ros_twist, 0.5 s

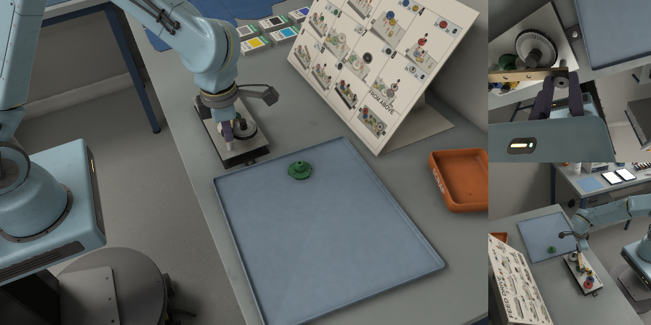R 509 -126 85, 0 0 -100, -20 -98 0, 23. Base. Camera 396 -674 589, 16 67 -73, 92 -36 -12

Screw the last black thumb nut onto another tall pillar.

twist: {linear: {x: -0.008, y: 0.004, z: 0.002}, angular: {x: 0.00, y: 0.00, z: -0.79}}
gripper: {position: 0.014}
cmd_vel: {linear: {x: 0.000, y: 0.000}, angular: {z: 0.000}}
